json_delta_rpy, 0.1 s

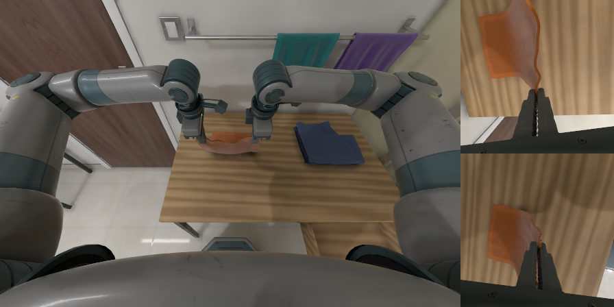R 501 -89 1045, 22 0 -98, -98 1 -22, 4. L 502 104 1045, 21 -1 -98, -98 1 -21, 3. Base. Head 0 54. Camera 128 0 1482, 58 0 -82, 0 -100 0

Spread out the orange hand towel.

{"right": {"position": {"x": -10.1, "y": 0.6, "z": -15.3}, "rotation": {"roll": 0.2, "pitch": 0.7, "yaw": 0.0}, "grip": 0.00}, "left": {"position": {"x": -10.2, "y": 0.1, "z": -15.0}, "rotation": {"roll": 0.0, "pitch": 0.7, "yaw": 0.0}, "grip": 0.04}}
